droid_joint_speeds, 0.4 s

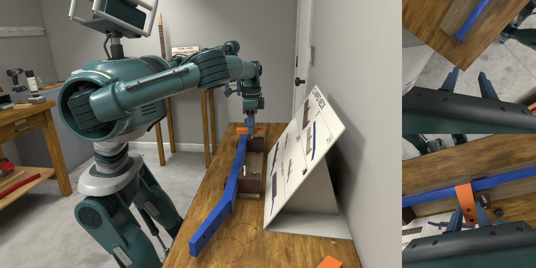R joints 105 -8 -104 71 -71 80 79, 439 116 994, 0 0 -100, 7 100 0, 29. L joints 80 90 -64 109 -85 104 133, 353 457 1048, 1 -1 -100, -92 -39 0, 46. Torso joints 400. Base. Camera 445 -836 1338, -19 92 -35, 98 17 -7

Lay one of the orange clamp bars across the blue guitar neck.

[-0.06, -0.27, 0.02, -0.38, 0.02, 0.06, -0.09, 0.99, 0.00, 0.00, 0.00, 0.00, 0.00, 0.00, 0.00, 0.59, 0.000, 0.000, 0.000, 0.000]
